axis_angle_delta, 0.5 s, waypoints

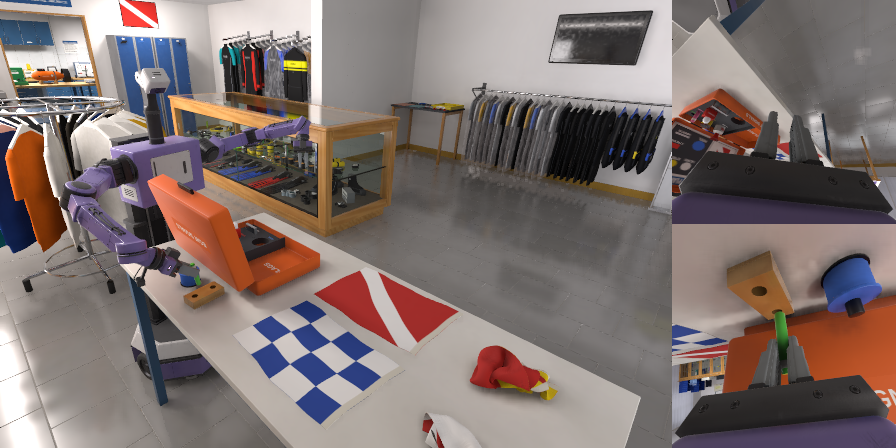R 636 -344 111, 23 75 -62, -95 30 1, 15. L 490 489 256, 28 -38 -88, 80 60 0, 20. Base. Camera 1582 -1027 776, -46 79 -41, 86 52 2

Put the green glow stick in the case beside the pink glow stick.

right position: -7.9 -3.0 1.5; rotation: -0.44 0.42 -0.80 34.3; gripper: 1.0
left position: 0.0 0.0 0.0
base: 0.0 0.0 0.0
